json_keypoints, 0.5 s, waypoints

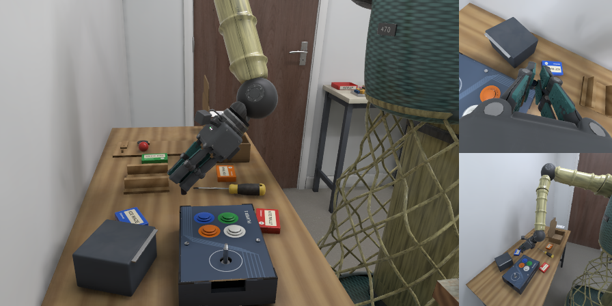R 734 60 148, 70 -3 -71, -3 -100 0, 12. Base. Camera 894 747 495, -33 -86 -38, -94 35 3
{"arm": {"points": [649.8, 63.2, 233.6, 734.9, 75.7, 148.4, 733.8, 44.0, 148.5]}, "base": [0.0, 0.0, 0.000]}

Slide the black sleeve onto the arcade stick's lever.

{"arm": {"points": [617.2, 217.9, 238.8, 698.2, 257.4, 158.4, 706.7, 230.7, 158.7]}, "base": [0.1, 0.0, 0.000]}
